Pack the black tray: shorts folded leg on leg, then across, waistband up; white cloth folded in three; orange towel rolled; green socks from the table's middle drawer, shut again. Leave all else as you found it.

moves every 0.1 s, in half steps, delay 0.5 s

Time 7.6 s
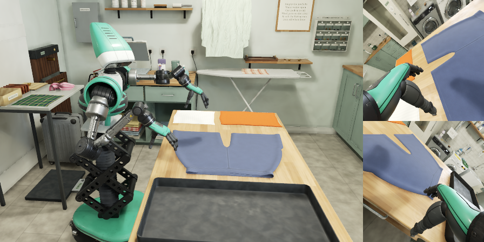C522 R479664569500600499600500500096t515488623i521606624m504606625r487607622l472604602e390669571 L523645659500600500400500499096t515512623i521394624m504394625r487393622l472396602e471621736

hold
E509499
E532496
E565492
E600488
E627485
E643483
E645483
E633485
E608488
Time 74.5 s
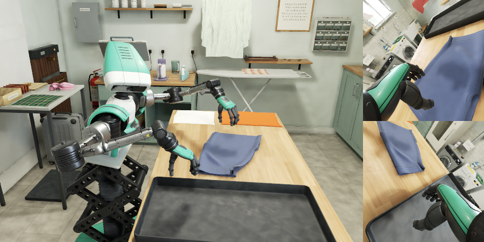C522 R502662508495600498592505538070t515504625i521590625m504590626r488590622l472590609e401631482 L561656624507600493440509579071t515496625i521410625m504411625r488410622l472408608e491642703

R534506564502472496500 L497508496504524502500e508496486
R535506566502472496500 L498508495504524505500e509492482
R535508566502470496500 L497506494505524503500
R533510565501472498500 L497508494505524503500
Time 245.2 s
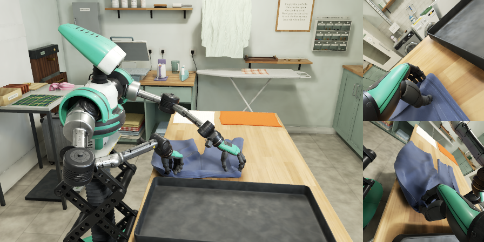C522 R487679536500600500543500590000t518545622i522561626m504559625r488553622l473556609e420625453 L560682547514599498403514518045t515484625i521424626m504425625r488425622l473423609e485630626

Lt500494500i500507500m500505500r500505500l500505500
Lt500493500i500507500m500505500r500505500l500505500
Lt500493500i500507500m500505500r500505500l500505500
Lt500493499i500507499m500505500r500505500l500505500
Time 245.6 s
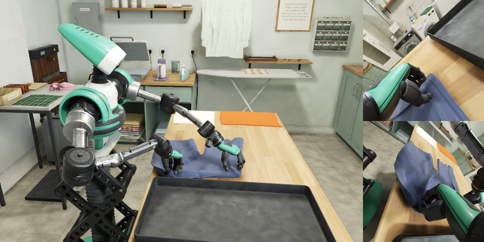C522 R487679536500600500543500590000t518545622i522561626m504559625r488553622l473556609e420625453 L560682547514599498403514518033t515479625i521431626m504431625r488431622l473429609e485630626

Lt500493499i500507499m500505500r500505500l500505500
Lt500493499i500507499m500506499r500505500l500505500
Lm500506500r500505500l500505500
Lt500494500i500505500m500505500r500505500l500505500
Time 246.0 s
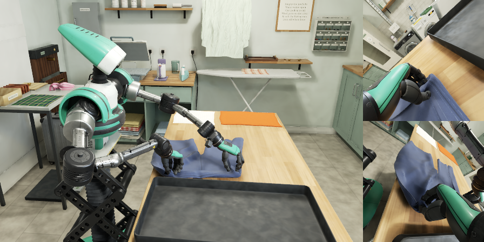C522 R487679536500600500543500590000t518545622i522561626m504559625r488553622l473556609e420625453 L560682547513599498403514518019t515472625i521439626m504437625r488437622l473436609e485630626

Lt500493500i500505500m500505500r500505500l500505500
Lt500492499i500506499m500506499r500505500l500505500
Lt500495499i500506498m500507499r500505500l500505500
Lt500493498i500504499m500505499r500505500l500504500
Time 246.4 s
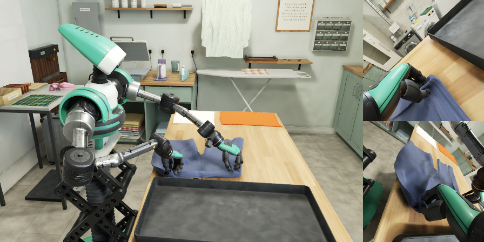C522 R487679536500600500543500590000t518545622i522561626m504559625r488553622l473556609e420625453 L560682547513599498403514518008t515468625i521446625m504444625r488443622l472442609e485630626

Lt501481494i499509496m501504497
Lt503469488i498515494m501506496
Lt504461482i497520491m501509494
hold
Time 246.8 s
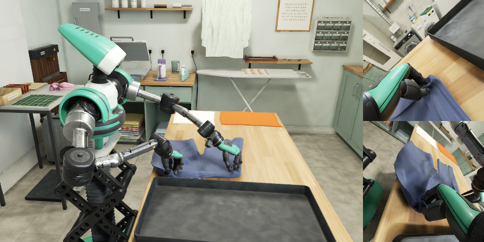C522 R487679536500600500543500590000t518545622i522561626m504559625r488553622l473556609e420625453 L560682547513599498403514518004t515467626i521448626m503448626r488450622l472448609e485630626

hold
hold
Lt504462482
hold
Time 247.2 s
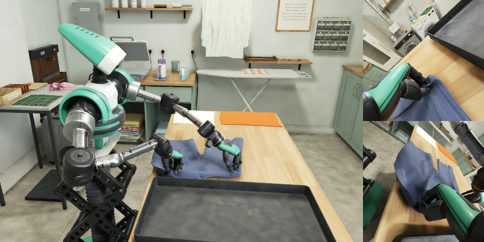C522 R487679536500600500543500590000t518545622i522561626m504559625r488553622l473556609e420625453 L560682547513599498403514518001t516465625i522449626m504448626r488453622l472451609e485630626

hold
Li496521490m502510495
hold
hold
Lt503462482i496521490
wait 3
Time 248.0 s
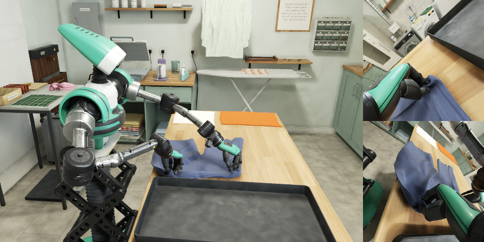C522 R487679536500600500543500590000t518545622i522561626m504559625r488553622l473556609e420625453 L560682547513599498403514518001t516464626i523449626m505449626r488453622l472451609e485630626

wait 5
L500492496
L502484492500500498500
L502474488
L502470486500500496500
L504466486
L504466484498500496500
L502472488
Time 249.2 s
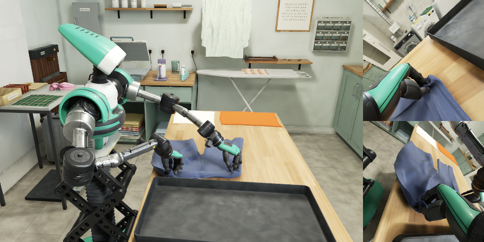C522 R487679536500600500543500590000t518545622i522561626m504559625r488553622l473556609e420625453 L560681547513599498403514518001t516464626i522448626m505448626r488453622l472451609e485629626

L500482492
L502490496
hold
hold
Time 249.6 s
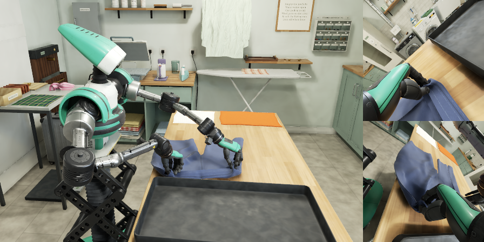C522 R487679536500600500543500590000t518545622i522561626m504559625r488553622l473556609e420625453 L561675544516599497403516518001t516464626i522448626m505448626r488453622l472451609e485627623

hold
hold
L504494492500500498500
L508488484500502498500
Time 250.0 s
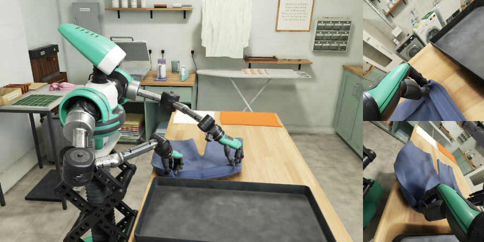C522 R487679536500600500543500590000t518545622i522561626m504559625r488553622l473556609e420625453 L561672542516599497403517518001t516464626i522448626m505448626r488453622l472451609e485626622

L512482474500504498500
L516484472500504496500e500476468
L518488468498504496500e498472464
Rm501491496 L520490472498504496500e496478462
L518492472498504496500
R494500502500498502500 L516496474500504496500
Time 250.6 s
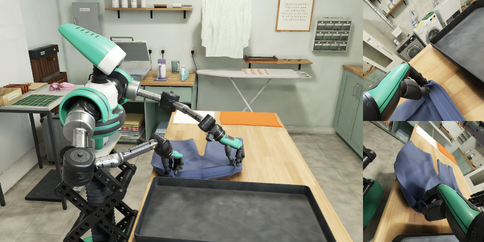C522 R487679536501600500543500590000t518545622i522561626m504559625r488553622l473556609e420625453 L562670540517598497403517519001t516464626i522448626m505448626r488453622l472451609e485625619

L516504474500506494500
L516512476498506494500
L516522476498506494500t504460481
L516528478498506494500
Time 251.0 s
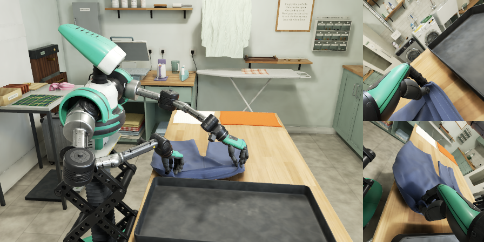C522 R488679535501600500544500590000t518545621i522561626m504558625r488553622l473556609e420625453 L565668534518598495404519522001t516465626i522449626m505449626r488453622l472451609e484620611

L514532482498506494500
R488504504 L512532488498504494500
L508534492
Rl500499500 L506532496
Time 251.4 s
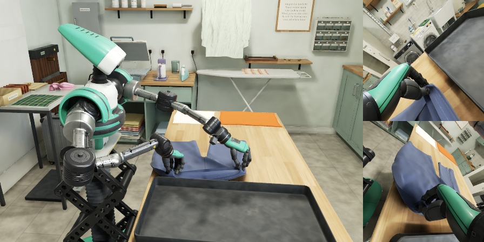C522 R488679535502600500543500590000t518545621i522562626m504558625r488553622l473556609e420625453 L567670528520598494405521525001t516467626i521451625m505451625r488453622l472451609e481621603

L504526500500500496500
L504520504
hold
hold
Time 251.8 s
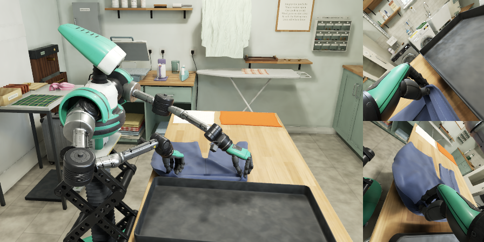C522 R488679535502600500544500590000t517545621i522562626m504558624r488553622l473556609e420625453 L568677524521597493407522529001t516467626i521451625m505451625r488453622l472451609e476623595

hold
R490498504 L502496502
R490492504 L494486502e534496550
R492484504 L490474504e538488558
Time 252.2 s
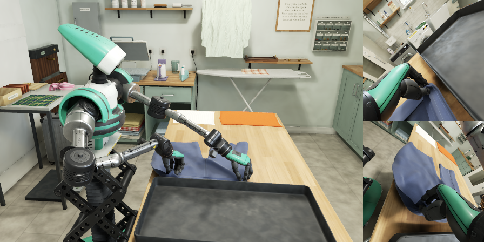C522 R488679535502600500543500590000t517545621i522562626m504558624r488553622l472555609e420625453 L568682524522597493407523529001t516467626i521451625m505451625r488453622l472451609e473624591

R492478502 L488468508500498498500
R494470496 L492458504500496498500
R494464492 L496454502500494500500
R496456490 L500452500500492500500
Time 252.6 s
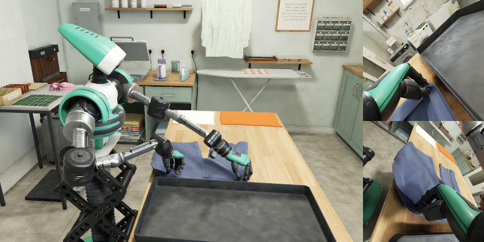C522 R488679535502600500543500590000t517545621i522562626m504558624r488553622l472555609e420625453 L567681524522597493407523529001t516467626i521451625m505451625r488453622l472451609e476624596

R496454488 L502452500500492500500
R496458488 L500460500500494500500
R496468492 L500470502500496500500
R496482496 L502482502
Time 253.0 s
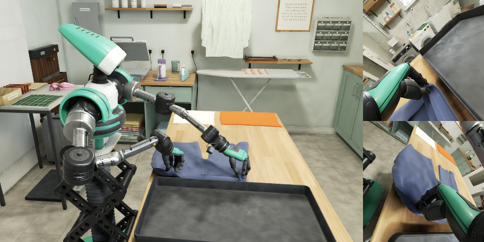C522 R488674535501600500543500590000t517545621i522562626m504557624r488553622l472555609e420623453 L565674524523597493407524528000t516466626i521451625m505451625r488453622l472451609e481620602

hold
hold
hold
B500499500
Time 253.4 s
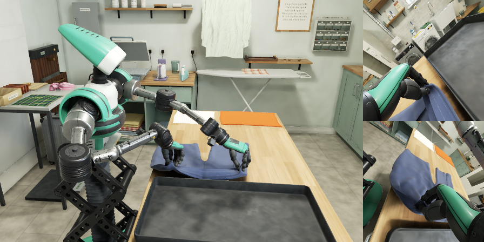C522 R487666532501600500543500590000t517545621i522562626m504558624r488553622l472555609e419620452 L565666524523597495406524523000t516466626i521451625m505451625r488453622l472451609e481617602

B500491499
L500500500 B501480499
B502471499
B502472498
B501482498
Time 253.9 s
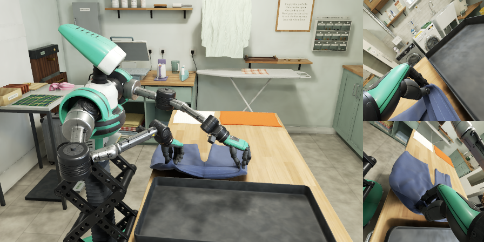C522 R487664532500600500543500590000t517545621i522562626m504558624r488553622l472555609e418620452 L565664524523597495406523523000t516466626i521451625m505451625r488453622l472451609e481616602

hold
hold
hold
hold
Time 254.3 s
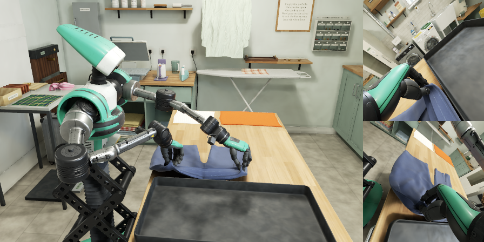C522 R487664523500600500543500590000t517545621i522562626m504558624r488553622l472555609e418620442 L565664516523597495406524523000t516466626i521451625m505451625r488453622l472451609e481616592

hold
hold
hold
hold
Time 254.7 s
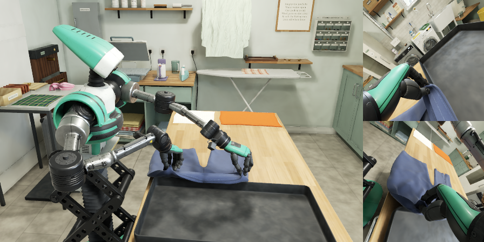C522 R487664521500600500543500590000t517545621i522562626m504558624r488553622l472555609e417620441 L564664513523597494406524523000t516466626i521451625m505451625r488453622l472451609e481616591

hold
hold
R500500498 L500500498
R500500498 L500500498
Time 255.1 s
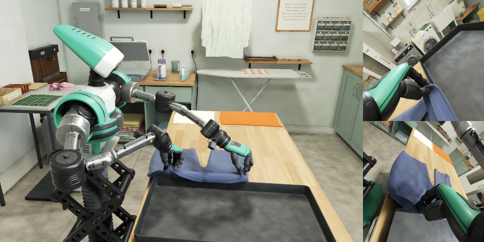C522 R487664519500600500544500590000t517545621i522562626m504558624r488553622l472555609e417620440 L564664511523597495406523524000t516466626i521451625m505451625r488453622l472451609e481616591

R498498492 L498500492500502500500
R496498482 L494500480500506500500
R494500474 L490500470500508498500
R494500470 L490500466500508498500
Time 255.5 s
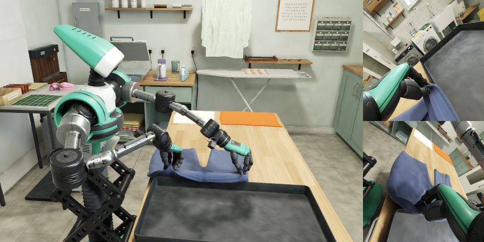C522 R487664520500600500543500590000t517545621i522562626m504558624r488553622l472555609e417620441 L564664512523597495406523523000t516466626i521451625m505451625r488453622l472451609e481616591

R496500478 L492500476498506498500
hold
hold
hold
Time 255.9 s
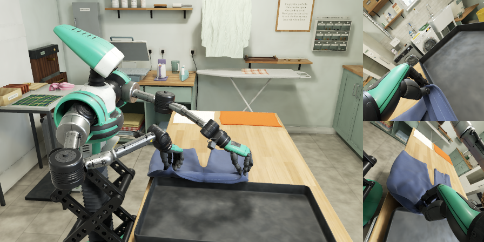C522 R487664518500600500543500590000t517545621i522562626m504558625r488553622l472555609e415618440 L564664510523597494406523526000t516466626i521451625m505451625r488453622l472451609e480616588

L500500500
hold
L500496498t502472488i499509496m499499499r499492501l498493502
L500490496t500499498i500486502m499486501r499480502l497479503
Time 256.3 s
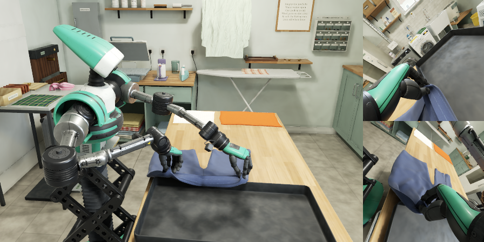C522 R486664514500600500543500590000t517545621i522562626m504558625r488553622l472555609e413616439 L562664506523597493407525529000t516466626i521451625m505451625r488453622l472451609e479617586

Lt499521499i500472501m499468501r498466500l499468501
Lt500529499i500469499r500473500l501475499
Lt500526499i499478498r502486498
Lt500511499i499489498m500492499r502493499l503493498
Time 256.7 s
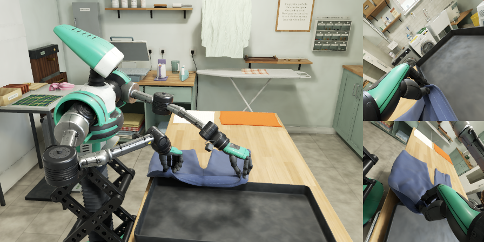C522 R486664514500600500543500590000t517545621i522562626m504558625r488553622l472555609e413616439 L562664506523597493407525529000t516466626i521451625m505451625r488453622l472451609e478617586

Li499497500l502495498
Lt500499500l501496499
hold
hold
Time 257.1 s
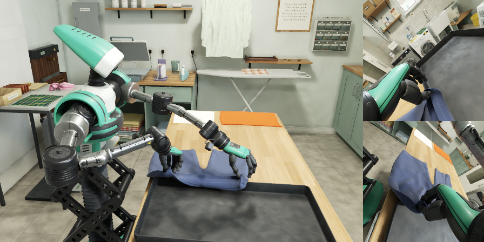C522 R486664514500600500543500590000t517545621i522561626m504558625r488553622l472555609e413616439 L562663505523597492407525529049t515485625i522422626m504421626r486420623l470419611e478616585

L500498500
L500492500
L500484498
L500474498
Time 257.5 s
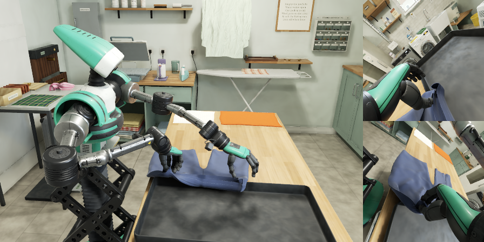C522 R486664514500600500543500590000t517545621i522561626m504558625r488553622l472555609e413616439 L562663505523597492407525529060t515491624i521416626m504416625r488416622l473414609e478616585

L500468498
L500466498
L502468498
L502474498
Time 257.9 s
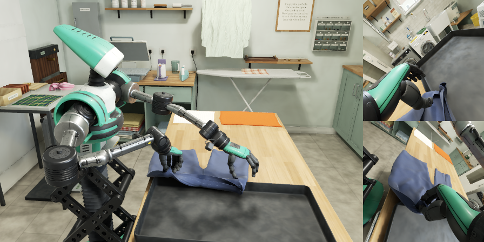C522 R486664514500600500543500590000t517545621i522561626m504558625r488553622l472555609e413616439 L563663505523597492407525529060t515491624i521416626m504416625r488416622l472413609e478616585

L500480500
hold
L500496500
hold
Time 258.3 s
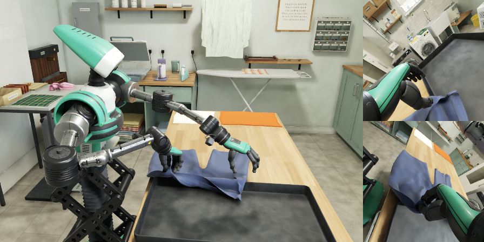C522 R486664514500600500543500590000t517545621i522561626m504558625r488553622l472555609e413616439 L563656505523597492407525529060t515491624i521416626m504416625r488416622l472413609e478613584

hold
hold
hold
R498500498 L498500510
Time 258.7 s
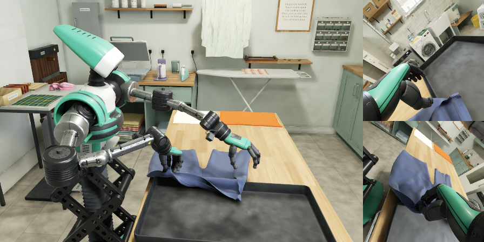C522 R486664514500600500543500590000t517545621i522561626m504558625r488553622l472555609e413616439 L563653504524597492407525529060t515491624i521416626m504416625r488416622l472413609e478612584

R498500494 L498500520
R496502492 L500500536500498500500
R496502490 L498498544
R494502488 L498498548500498502500e526496560
R496502488 L498498548500498502500
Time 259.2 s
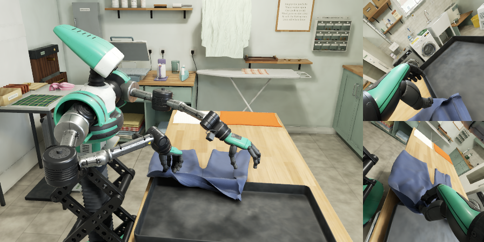C522 R486664514500600500543500590000t517545621i522561626m504558625r488553622l472555609e413616439 L563653504524597492407525529060t515491624i521416626m504416625r488416622l472413609e478612584

R496502488 L498498546500496500500
R496502488 L498500544
R496500490 L498500536
R496500494 L500500526
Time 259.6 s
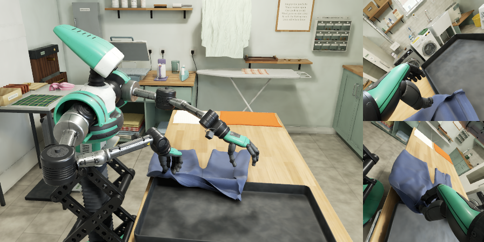C522 R485665512500600500543500590000t517545621i522561626m504558625r488553622l472555609e411614439 L563653512524597493407525528060t515491624i521416626m504416625r488416622l472413609e484612597

R498500496 L500500514
hold
hold
hold
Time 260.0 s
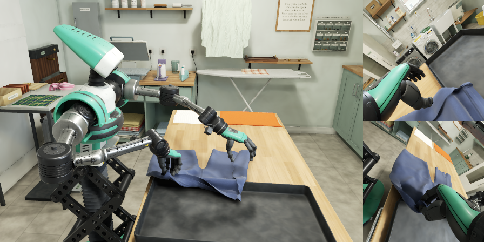C522 R485665510500600500543500590000t517545621i522561626m504558625r488553622l472555609e409613439 L562653521524597493407525526060t515491624i521416626m504416625r488415622l472413609e487613607

hold
Rt501521489i498482493m500492497r500501500l500501500 L500498512500498502500
R498498500t499505497i498494497m500503499r499510501l498510502 L500498528500496502500
Rt498479503i498512500m500513501r499524501l499523502 L502498544
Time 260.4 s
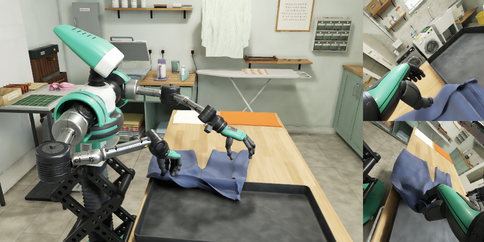C522 R484665509500600500543500590000t517545621i522561626m504558625r488553622l472555609e409612439 L562653523524597493407525526060t515491624i521416626m504416625r488415622l472413609e487613609

R498496498t498465503i499518500m500525501r500527500l500526500 L502500554502496502500e504496550
R500496498t499463502i500523499m500523500r501518499l501519499 L504500558502494502500e502494552
R500496498t499479500i500514499m500514499r501510499l501511498 L504498558500494502500e502496550
Rt500493500l501505499 L504500558500496502500e500500550
R500496498i500501500 L504500560500496502500e500498548
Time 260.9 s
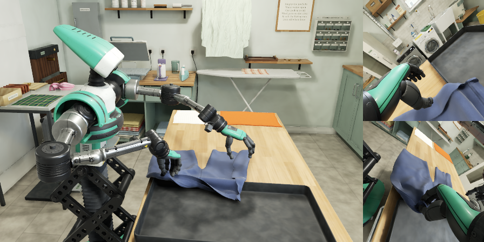C522 R484665509500600500543500590002t517544621i522562626m504560625r487559622l471561610e408612439 L562653527523597494406524525060t515491624i521416626m504416625r488415622l472413609e488613613

Rt500501500 L504500560502496502500
Rr500501500 L502500556502494504500
R498498500 L502498546
L502500532500498502500
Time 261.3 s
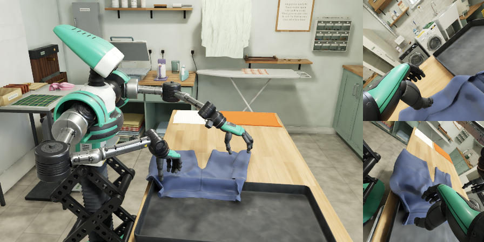C522 R484665509500600500543500590061t515508624i521584625m504585625r488583622l472585610e408612439 L563653538522597495405523521060t515491624i521416626m504416625r488415622l472413609e488612623

L502500518
R500498500
hold
hold
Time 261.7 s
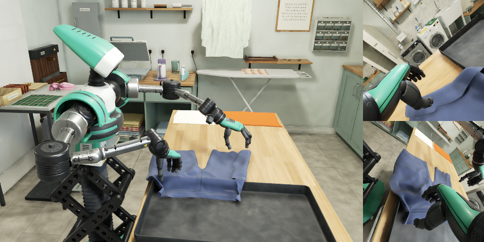C522 R484664509500600500543500590061t515509624i521585625m504585625r488585622l473587609e408612439 L564653550521598496404521518060t515491624i521416626m504416625r488415622l472413609e488612632

hold
R500492500 L500498510500498500500
R500482500 L500498522500496500500
R502470498 L502498536500494502500
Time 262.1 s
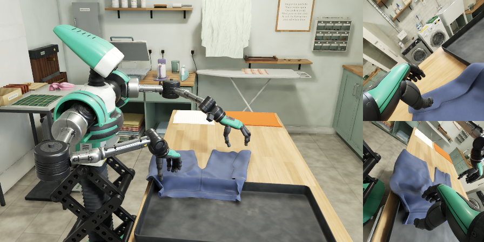C522 R484664509500600500543500590061t515509624i521585625m504585625r488585622l473587609e408611438 L564653553520598496404521518060t515491624i521416626m504416625r488415622l472413609e487612634

R502462500 L502500544500494502500
R504458500 L502500550500494502500
R502460500 L502500550500494504500
R502460498 L502498550500494504500e492492532
R502460498 L502498548502494502500
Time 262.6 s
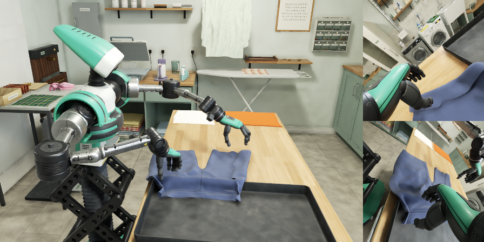C522 R484663508500600500543500590061t515509624i521585625m504585625r488585622l473587609e408611438 L564653555520598497404521517060t515491624i521416626m504416625r488415622l472413609e487612635

R502468498 L500498538502496502500
R502476500 L500500526
L500500514500498502500
R500496500
